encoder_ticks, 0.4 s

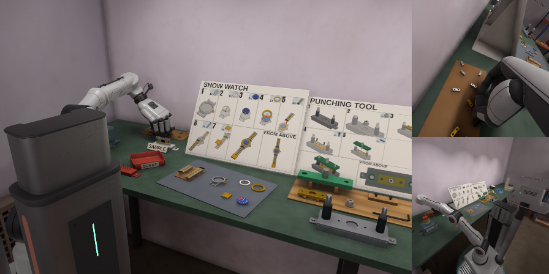R joints 68 43 46 -78 118 73, 186 -702 9, 0 -19 -98, -100 -2 0, 0, tips 24 55 155, 26 77 157, 9 62 103, -14 57 92, -30 56 83. Torso joints 193. Base. Camera -793 345 539, 54 -77 -35, -82 -57 0
2818,2540,2566,1162,3386,2879,0,24,55,155,26,77,157,9,62,103,-14,57,92,-30,56,83,193,0,0,2048

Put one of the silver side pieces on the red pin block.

2818,2540,2554,1156,3395,2860,0,25,61,152,27,71,154,9,62,96,-14,57,85,-29,57,77,193,0,0,2048
